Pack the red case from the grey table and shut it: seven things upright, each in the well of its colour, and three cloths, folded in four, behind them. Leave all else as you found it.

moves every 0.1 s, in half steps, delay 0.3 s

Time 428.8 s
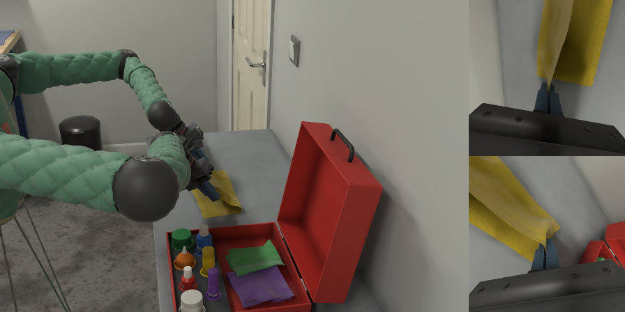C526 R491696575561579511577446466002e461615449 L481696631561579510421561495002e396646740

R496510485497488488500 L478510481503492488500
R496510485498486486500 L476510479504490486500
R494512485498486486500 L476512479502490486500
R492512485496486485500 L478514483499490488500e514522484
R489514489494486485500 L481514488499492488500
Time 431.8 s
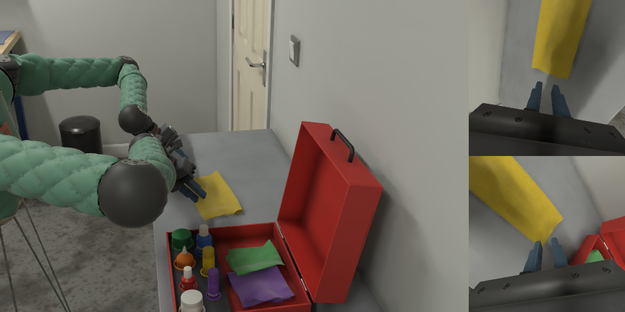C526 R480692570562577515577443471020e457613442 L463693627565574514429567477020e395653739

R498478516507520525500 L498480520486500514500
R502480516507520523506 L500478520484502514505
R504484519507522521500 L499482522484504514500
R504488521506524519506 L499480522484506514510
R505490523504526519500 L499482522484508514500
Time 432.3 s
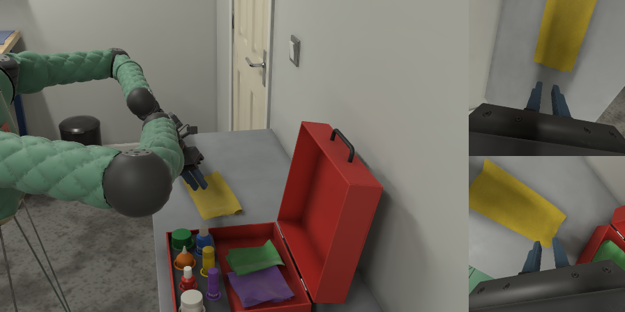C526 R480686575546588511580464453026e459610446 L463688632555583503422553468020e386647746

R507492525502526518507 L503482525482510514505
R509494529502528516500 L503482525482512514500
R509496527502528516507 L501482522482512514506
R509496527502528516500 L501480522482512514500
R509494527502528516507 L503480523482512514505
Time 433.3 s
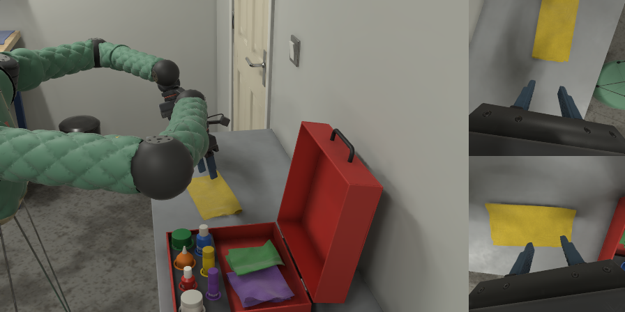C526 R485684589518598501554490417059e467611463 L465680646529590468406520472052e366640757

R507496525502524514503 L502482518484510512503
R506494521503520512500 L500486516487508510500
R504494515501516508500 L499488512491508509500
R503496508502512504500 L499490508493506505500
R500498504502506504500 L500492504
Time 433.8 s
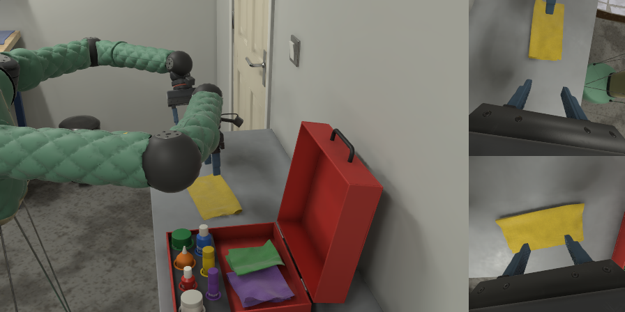C526 R487683597504600500534498406069e470613471 L465675652514586452402505480059e361639758

R498498500500502502500
L498496498500500500500
hold
hold
R498502498
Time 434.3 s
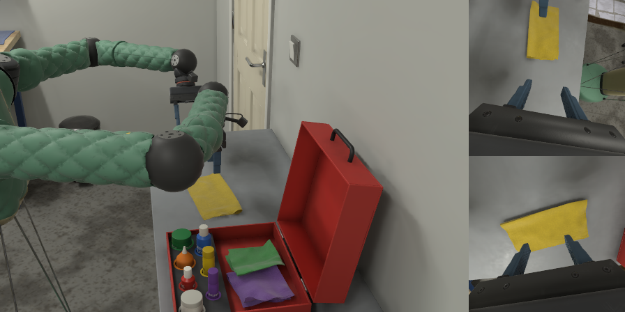C526 R488683599500600500527500404069e471614474 L466674654509585448401500483059e360640758

R498510498
R496524498500498500500
R494536497
R492548497502496500500
R493552495
R495546495500498500500
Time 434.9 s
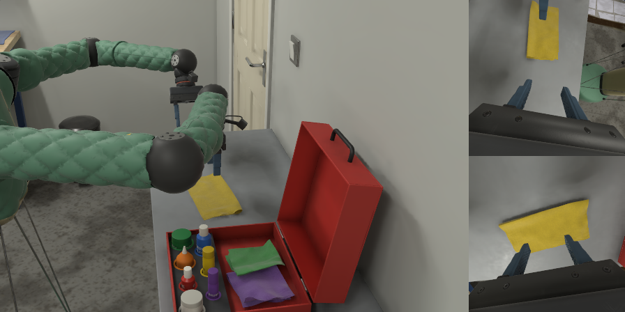C526 R488686599500600500528500404069e471615474 L466674654509585448401500483059e360640758

R496534498
R496528498500498498500
R496524498
R496522498
R498522498
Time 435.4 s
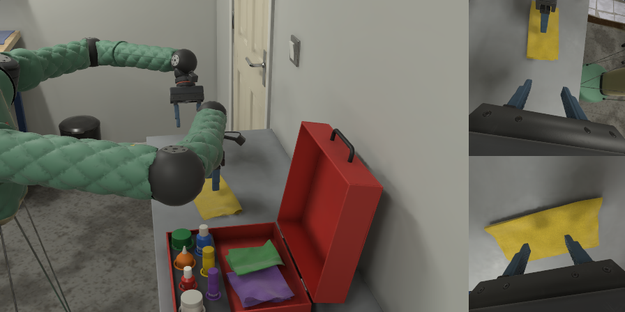C526 R487698598499600500530500405069e471622474 L466674654509585448401500483059e360640758

R500522498e503514510
R498520498e503510510
R498516498
R498512498
R498506498
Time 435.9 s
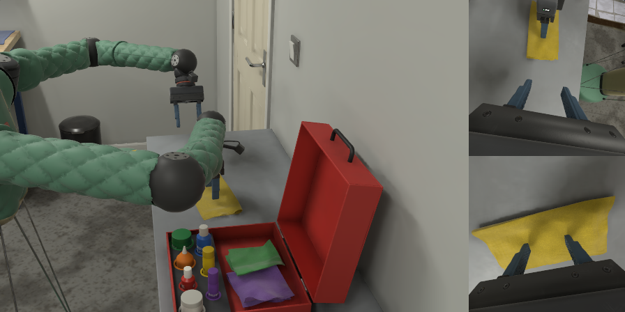C526 R486705598500600500530500405069e471626475 L466674654509585448401500483059e360639758

hold
hold
R498506498500500500493
hold
R498504498
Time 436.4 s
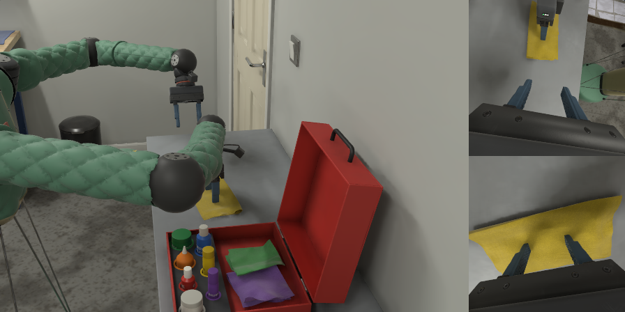C526 R486707598500600500530500405068e472626475 L465674654509585448401500483059e360640758

hold
hold
hold
R498504498500500500492
hold
hold
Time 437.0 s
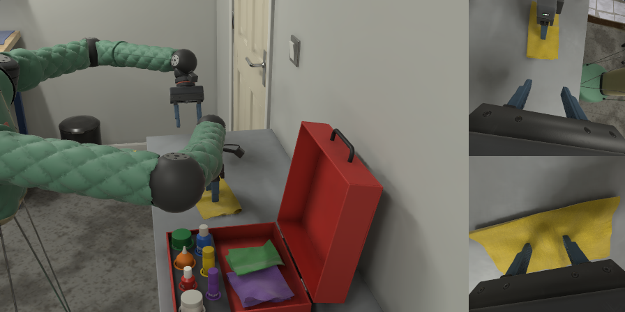C526 R486707598500600500530500405062e472626475 L466674654509585448401500483059e360640758

hold
R498504498500500500492
hold
hold
hold
R496504498500500500492
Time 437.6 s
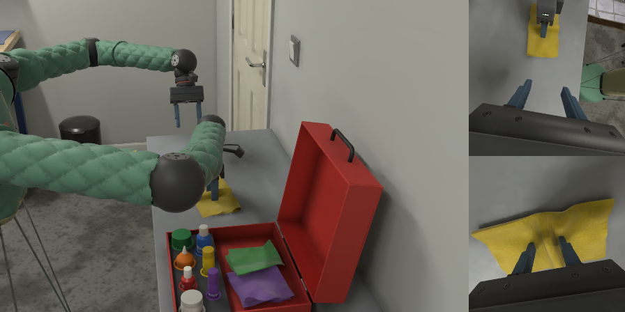C526 R486707598500600500530500405046e472626475 L466674654509585448401500483059e360640758

hold
hold
hold
R498502496500500500492
hold
hold
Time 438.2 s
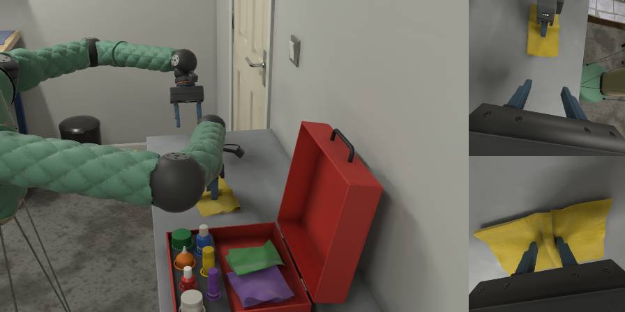C526 R486707598500600500530500405038e472626475 L466674654509585448401500483059e360640758

hold
R498502498500500500492
hold
hold
hold
R496502498500500500492
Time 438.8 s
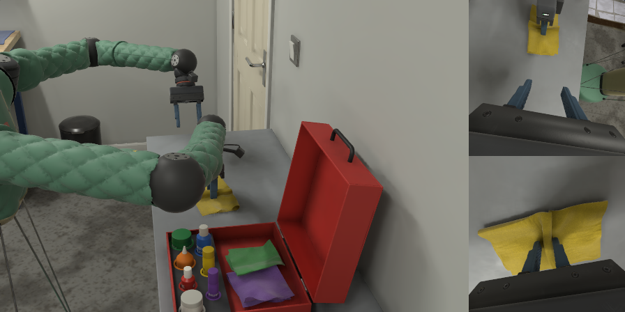C526 R486707598500600500530500405023e472626475 L466674654509585448401500483059e360640758

hold
hold
hold
R498502498500500500493
hold
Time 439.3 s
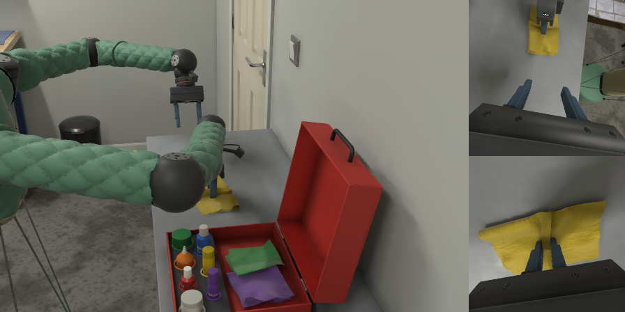C526 R486707598500600500530500405016e472626475 L466674654509585448401500483059e360640758

hold
hold
R496500498500500500495
hold
hold
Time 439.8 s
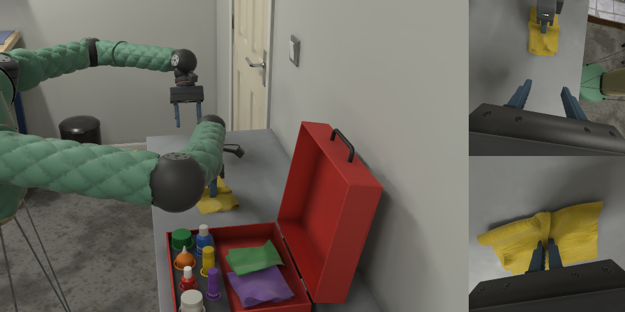C526 R486707598500600500530500405008e472626475 L466674654509585448401500483059e360640758

hold
hold
R498500498
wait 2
R498496498
R498492498
R498482498
R498472498
R498464498
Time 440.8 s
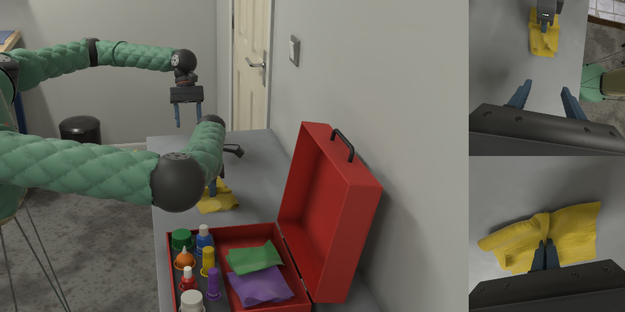C526 R486707598500600500530500405002e472626475 L466674654509585448401500483059e360640758

R498462498
R498460498
R500458496
R500458496500502502500
R503458494
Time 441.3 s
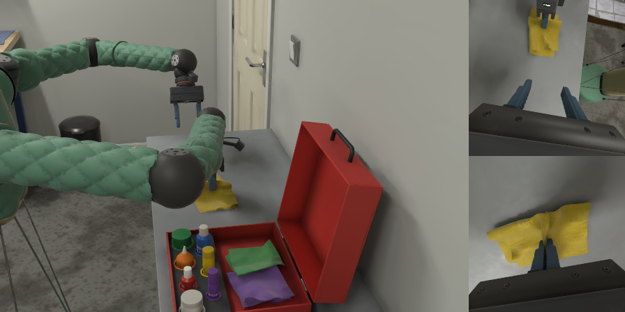C526 R486701598500600500530500405002e471623475 L466674654509585448401500483059e360640759

R505456493500504500500
R507452491
R507452489500506500500
R510452487500506500500e498478498
R510454487500506500500
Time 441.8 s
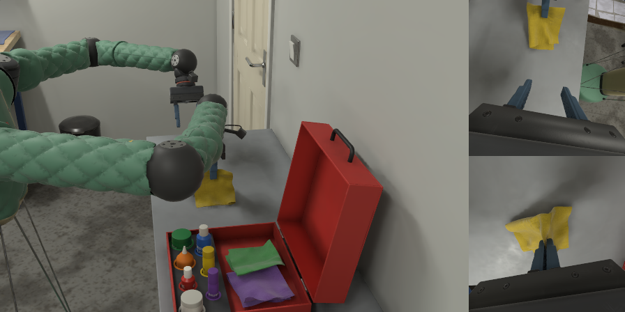C526 R487690597500600500529500404002e471618473 L466674654509585448401500483059e360640758

R509456489500506500500
R507464489500506500500
R507468491
R503478494
R500486496500502500500
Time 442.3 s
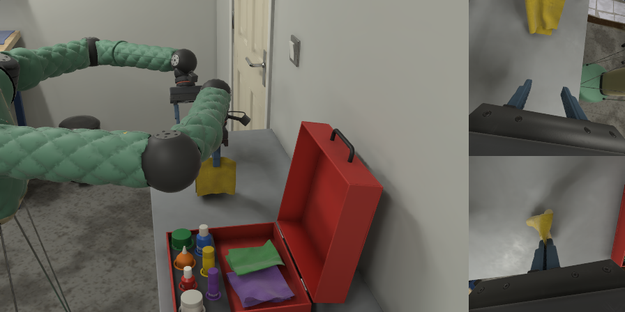C526 R490679595500600500524500403002e470612471 L465674654509585448401500483059e360639758

hold
hold
R498498498
hold
hold
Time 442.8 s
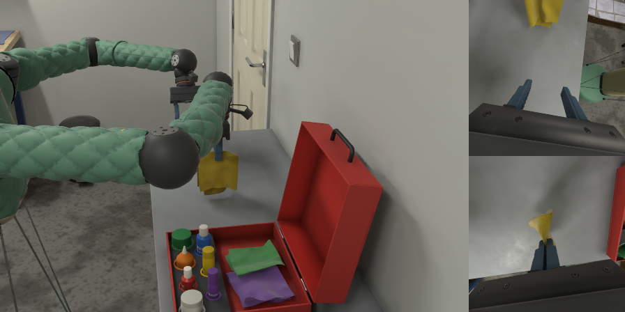C526 R491674594500600500522500402002e469610470 L466674654509585448401500483059e360639758

hold
hold
hold
hold
hold
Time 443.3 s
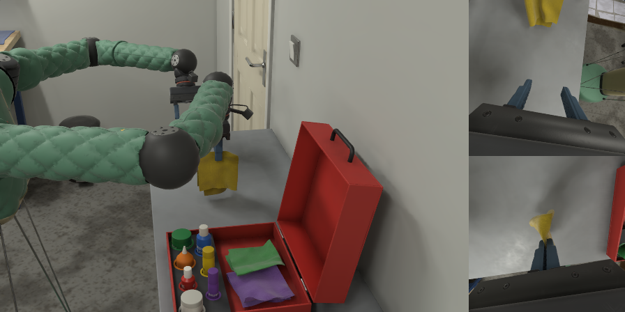C526 R491674594500600500522500402002e469610470 L466674654509585448401500483059e360639758

hold
hold
hold
hold
hold
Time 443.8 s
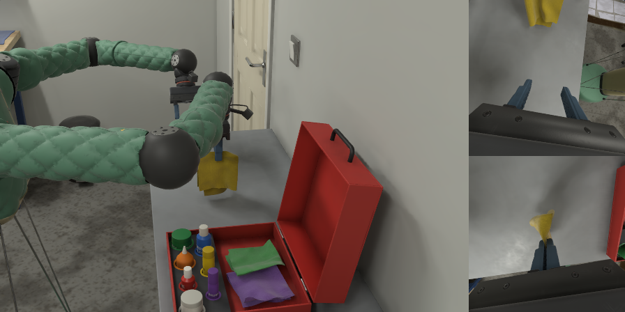C526 R491674594500600500522500402002e469610470 L466674654509585448401500483059e360639758

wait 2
R501496494
R503496488
R506496481502500500500
R509496473504502500500
R515496462504502500500
